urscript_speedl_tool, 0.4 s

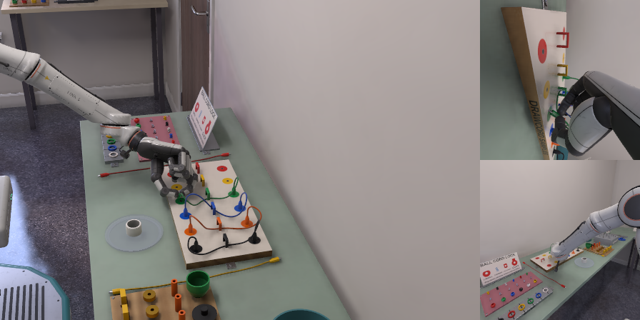R -134 957 1317, 31 58 -75, 94 -6 34, 0, tips 23 54 155, 26 77 157, 9 64 89, -14 61 80, -31 59 72. Base. Camera 1002, 2 53 85, 100 -4 0

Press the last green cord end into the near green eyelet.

speedl(in_tool([0.015, -0.002, 0.005, 0.00, 0.00, 0.00]), a=5)
rq_move(255)
set_thumb([-0.003, -0.002, 0.003])
set_index([0.000, -0.002, -0.003])
set_middle([0.000, 0.000, -0.003])
set_ring([0.000, 0.000, 0.000])
set_little([0.000, 0.000, 0.000])
set_base([0.000, 0.000, 0.000])
